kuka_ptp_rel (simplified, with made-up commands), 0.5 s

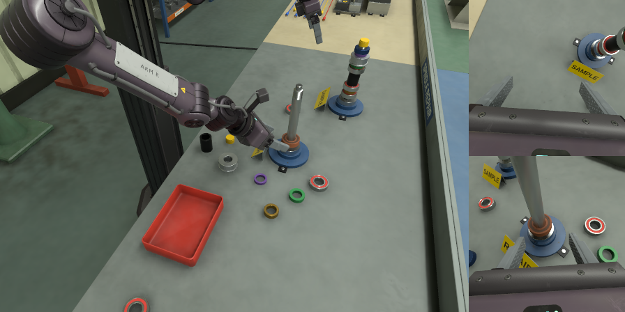R joints 49 51 -110 95 9 -5 -123, 441 -96 918, 46 61 -65, 80 -60 0, 71. L joints -17 -1 9 121 49 -82 -29, 379 364 1021, 30 17 -94, 50 -87 0, 110. Torso joints 946. Base. Camera 648 -691 1477, -35 61 -71, 88 48 -1

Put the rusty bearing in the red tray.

R: PTP_REL {A1 -2.44, A2 -11.92, A3 1.55, A4 -11.23, A5 -0.05, A6 -0.94, A7 2.11}
L: PTP_REL {A1 -0.19, A2 -0.02, A3 -0.05, A4 0.21, A5 0.04, A6 0.04, A7 0.01}
